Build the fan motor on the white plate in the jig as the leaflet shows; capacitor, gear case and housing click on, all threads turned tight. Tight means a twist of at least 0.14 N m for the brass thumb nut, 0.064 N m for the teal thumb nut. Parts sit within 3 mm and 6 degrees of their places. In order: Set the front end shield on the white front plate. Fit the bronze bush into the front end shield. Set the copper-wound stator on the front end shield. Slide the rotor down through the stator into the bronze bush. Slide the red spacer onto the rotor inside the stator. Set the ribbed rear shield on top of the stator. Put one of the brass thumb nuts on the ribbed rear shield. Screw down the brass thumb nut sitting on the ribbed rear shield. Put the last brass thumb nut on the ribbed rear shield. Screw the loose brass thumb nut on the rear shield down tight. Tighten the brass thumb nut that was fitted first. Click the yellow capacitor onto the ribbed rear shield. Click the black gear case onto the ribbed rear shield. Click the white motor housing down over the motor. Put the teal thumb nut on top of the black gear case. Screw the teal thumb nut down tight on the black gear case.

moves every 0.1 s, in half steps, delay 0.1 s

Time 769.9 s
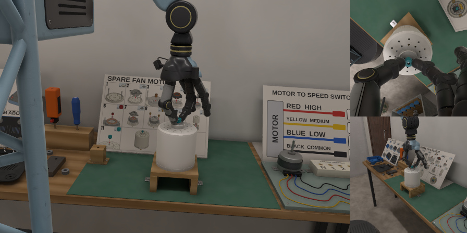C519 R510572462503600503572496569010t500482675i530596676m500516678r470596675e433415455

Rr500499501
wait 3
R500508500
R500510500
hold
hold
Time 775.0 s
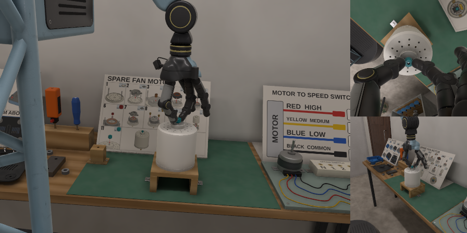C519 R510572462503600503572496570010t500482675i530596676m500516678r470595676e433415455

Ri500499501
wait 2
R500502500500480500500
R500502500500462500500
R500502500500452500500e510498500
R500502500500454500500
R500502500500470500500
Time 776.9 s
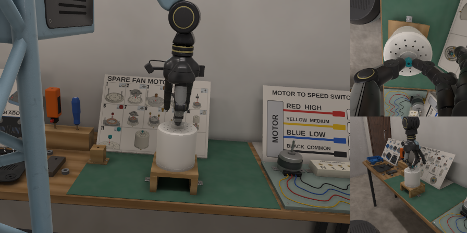C519 R510572462499600504493496600011t500482675i530595676m500516678r470595676e439412454

hold
hold
R500504500500464500500e537478489
R500502500500430500500
R503500500501442502500
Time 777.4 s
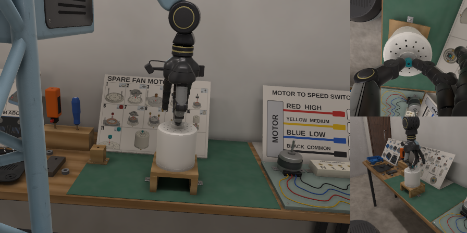C519 R510572462499600504476496597010t500482675i530595676m500516678r470595676e444408452

R498502501
hold
hold
hold
R500502500500462500500t500519491i500499500m500470485r500499501
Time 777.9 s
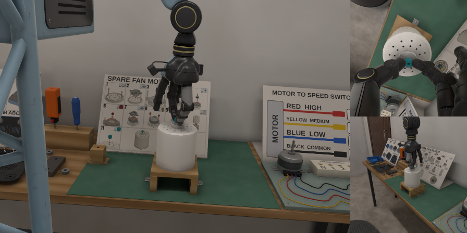C519 R510572462498600504459495591010t500482675i530595676m500516678r470595676e446408452

R500502500500424500500t500515494m500476489
R500502500500408500500t500512495m500481492e531486491
R500502500500406500500t500510497m500484494
R500502500498402501500t500508497m500486495
R498502501498400501500m500487495
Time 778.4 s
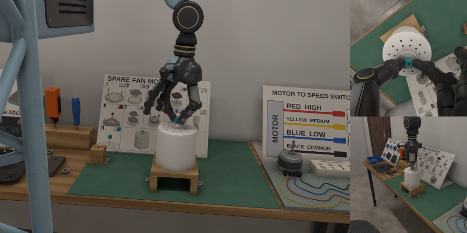C519 R510572462497600502410496544012t500482675i530594676m500516678r470595677e452405450

R498502501500398503500t500507498m500489496
R498502501500398503500e536484485
R498502501501396502500t500507498m500490497
R497502500501394502500
R497502500498394501500t500507498m500491497
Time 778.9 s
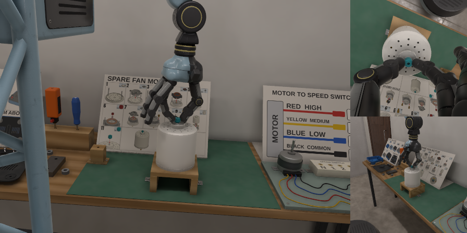C519 R510572462497600498411496454012t500481676i530594676m500517678r470595677e461401446

R497504500498394501500
R497502500498394501500
R497502500501394502500e543484480
R497502500501396502500
R497502500500396503500t500506498e544486479
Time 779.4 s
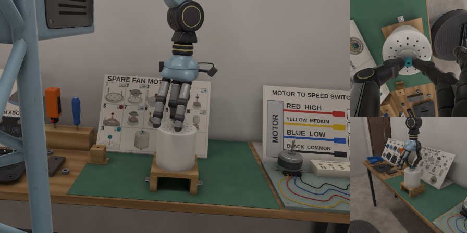C519 R510571462500600496488496401012t500481676i530594676m500517678r470595677e469397442

R497502500498394501500
R497502500498394501500
R499502498501398502500
R499502498501406502500
R499502498500418503500
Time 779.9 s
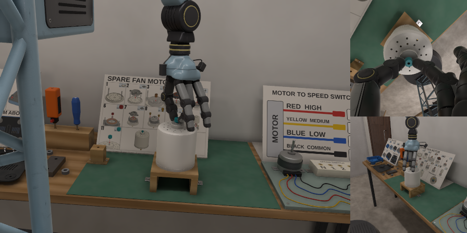C519 R510571462504600497573495432012t500481676i530594676m500517678r470594677e479394437

R497502500498448501500
R497504500500478500500
hold
R499502498
R500500500500500500500
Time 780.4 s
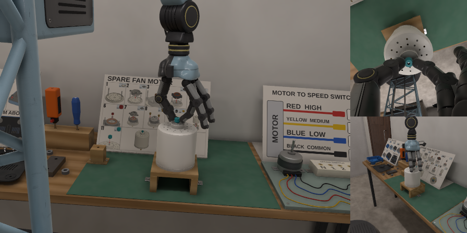C519 R510571462505600499591495459012t500481675i530594676m500517678r470594677e480393436

hold
hold
hold
R500500500
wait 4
Rt500503499m500495499
Rt500499500m500499500
Rm500501500
Rt500499500
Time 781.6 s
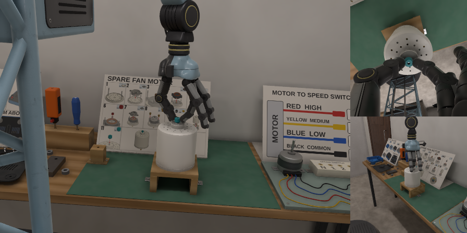C519 R510571462505600498591495459015t500480676i530594676m500519679r470594677e480393436

Rt500499500m500501500
Rt500498500
Rt500494500i500502499m500505500r500502499
Rt500494500i500515492m500506499r500516491
Rt500496500i500517491r500517491
Ri500517490m500502499r500516490
Ri500515490r500516489
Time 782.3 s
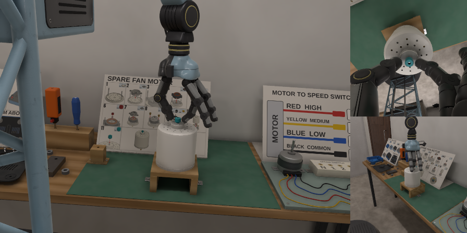C519 R510571462505600498591495459027t500474676i530608669m500524678r470609669e480393436

Ri500513490r500513490
Ri500509492
Rr500503497
Ri500503498r500503497
hold
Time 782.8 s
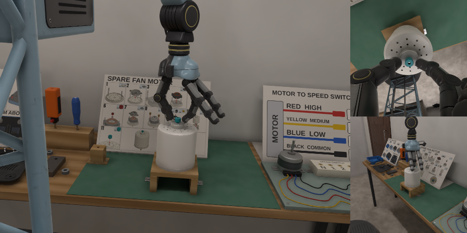C519 R510571462505600498591495459027t500474676i530623658m500524678r470622660e480393436

R500500500501524502500r500505496
R502502499503566508500
R502502499506598508500r500503497
R502502499504610505500
R500500500500614500500
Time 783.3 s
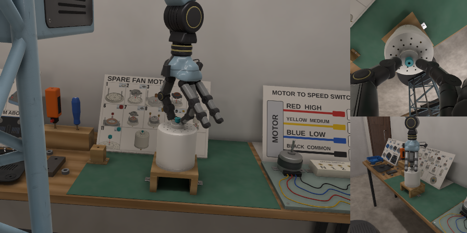C519 R510572462500600500558500419027t500474676i530625657m500524678r470625657e480394436

R496500501499616498500
R498500501499614498500e448510525
R502500499499612498500
R503498500500608497500
R498500501500604497500
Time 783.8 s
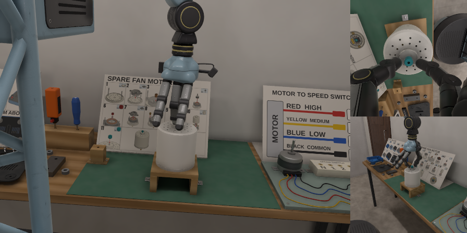C519 R510572462499600500458500409027t500474676i530625657m500524678r470625656e466397443

R499500498499600498500e448520525
R502500499499596498500
R503500500499594498500
R500500500500592500500
R498500501500590500500
